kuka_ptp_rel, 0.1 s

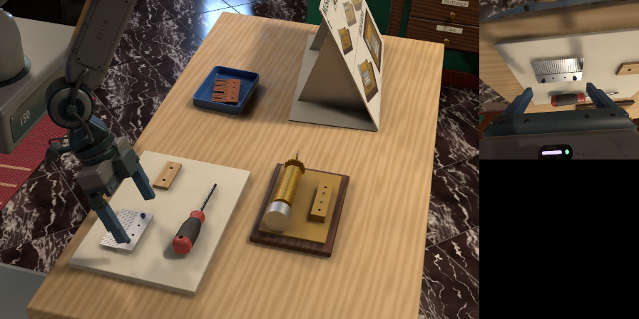R joints -6 52 -41 141 -52 -50 -144, 415 -164 58, 45 0 -89, 1 100 0, 108. Torso joints 596. Base. Camera 824 -1094 898, -20 79 -58, 96 27 4

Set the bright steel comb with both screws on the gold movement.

PTP_REL {A1 0.23, A2 1.42, A3 0.54, A4 -0.44, A5 1.09, A6 -0.72, A7 -0.46}
